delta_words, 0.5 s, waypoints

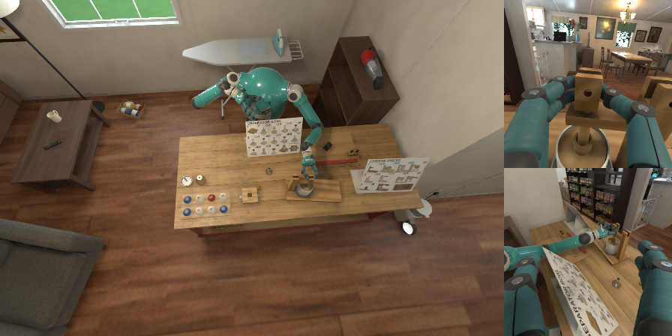R 43 1030 896, 86 29 -43, -44 -1 -90, 126, tips 0 -75 146, 12 74 147, -12 74 147. L 397 1259 517, 3 -2 -100, -100 -2 -3, 19, tips 0 18 145, 12 -16 146, -12 -20 147. Base. Camera 2351, 1 91 42, 100 -1 0

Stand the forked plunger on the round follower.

R right 0 L down 4 away 1 tipaway 0 open 4t500503500i500498500m500498500 B500500500
